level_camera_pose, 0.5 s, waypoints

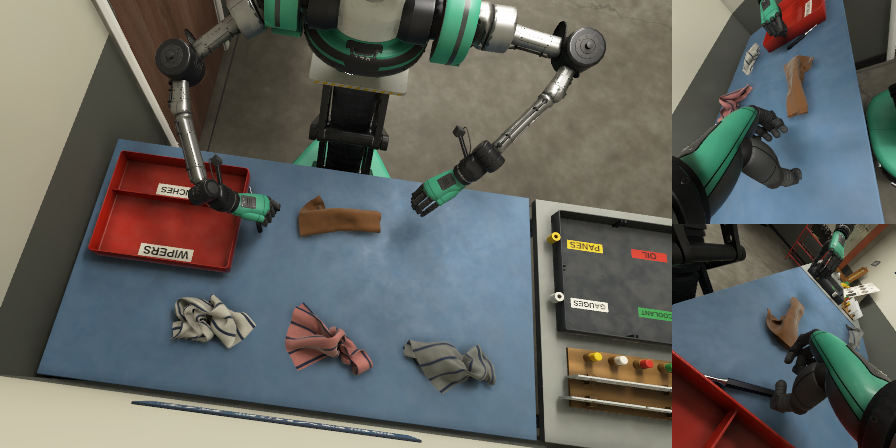R -126 1201 483, 11 99 -1, 99 -11 6, 16, tips 17 24 106, 17 67 108, 6 43 74, -10 40 66, -21 39 60. L 337 1146 523, 0 100 -1, 92 0 38, 60, tips 15 -9 125, 21 -84 126, 4 -84 126, -13 -85 122, -28 -87 109. Base. Camera 2083, 6 93 36, 100 -7 0
R468800371511599499599489506016t500500500i500500500m500500500r500500500l500500500 L584786381500600499592500538060t500500500i500500500m500500500r500500500l500500500 B500500500

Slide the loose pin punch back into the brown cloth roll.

R465804373498600499597503525012t501504499i501496498m500500499 Lr501500500
